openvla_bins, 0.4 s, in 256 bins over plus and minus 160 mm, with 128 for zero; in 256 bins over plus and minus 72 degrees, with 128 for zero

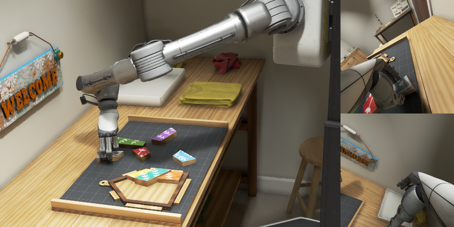R -52 -441 2009, 7 92 40, -88 -14 46, 104, tips 9 -10 133, 25 112 135, 7 113 135, -11 113 131. L -213 135 1871, 6 91 40, -9 -40 91, 36, tips 14 -24 134, 25 -76 135, 7 -77 135, -11 -43 68. Camera 890, -6 -92 -40

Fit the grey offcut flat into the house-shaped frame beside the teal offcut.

128 128 128 128 128 128 255 128 128 128 128 128 128 128 128 128 128 128 128 135 100 106 126 110 120 53 128 127 128 128 129 128 128 129 128 128 127 125
